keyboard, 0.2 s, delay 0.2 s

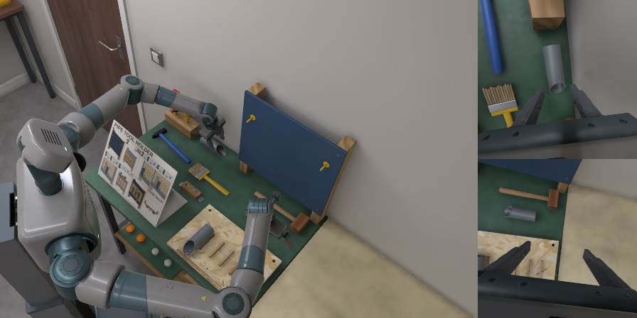R 212 1352 734, 31 94 15, 74 -14 -66, 128. L -21 1512 1326, 16 97 19, 62 -25 74, 65. Base. Camera 2423, 4 78 63, 100 -6 0

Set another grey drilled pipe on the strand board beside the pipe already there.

L> d1 f9 x5
